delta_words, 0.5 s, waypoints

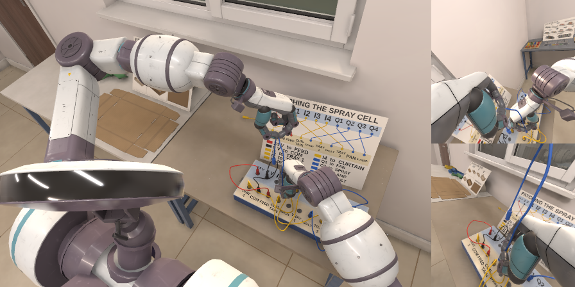R 104 898 493, -25 97 1, 6 1 100, 0, tips 24 45 134, 28 65 136, 9 54 89. L 89 669 532, 7 97 -23, -97 1 -26, 0, tips 24 -49 134, 28 -65 136, 9 -56 79. Base. Camera 1084, -11 78 62, 99 14 0

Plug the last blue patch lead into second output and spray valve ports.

R right 34 up 66 near 18 open 1t500506497i501494497m500500493 L left 41 down 12 away 22 ccw 1t501494497i501506497m500501500 B500500500
